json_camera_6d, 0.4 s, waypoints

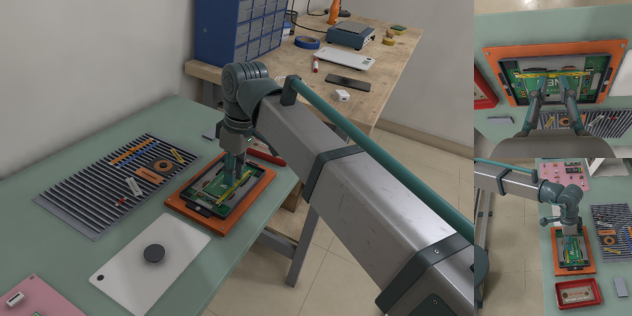R -9 41 737, -10 80 59, -52 46 -72, 22. Camera 509, 10 -80 -58
{"arm": {"position": [-0.009, 0.041, 0.737], "rotation": [0.846, 0.381, -0.372, -0.522, 0.460, -0.718], "gripper": 0.022}}

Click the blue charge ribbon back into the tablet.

{"arm": {"position": [-0.165, -0.019, 0.779], "rotation": [0.851, 0.376, -0.367, -0.515, 0.463, -0.721], "gripper": 0.022}}
